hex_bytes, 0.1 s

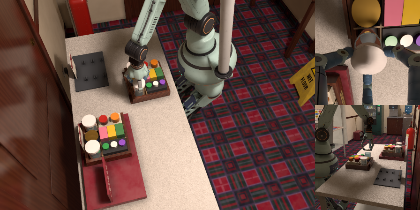R -97 1127 878, -3 100 9, 95 5 -30, 57, tips 0 -35 146, 33 20 146, -31 18 146. Base. Camera 1260, 0 83 55, 100 0 0

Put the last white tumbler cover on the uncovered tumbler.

8117F88337FC80E809B42800800800800800800800800800800800800
